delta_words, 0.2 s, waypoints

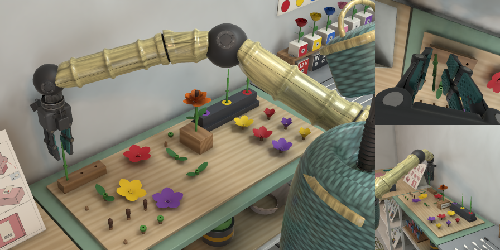R -367 976 1291, 0 100 0, 76 0 65, 29. Base. Camera 1126, 0 57 82, 100 0 0

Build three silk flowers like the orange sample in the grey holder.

R right 0 close 11 B500500500
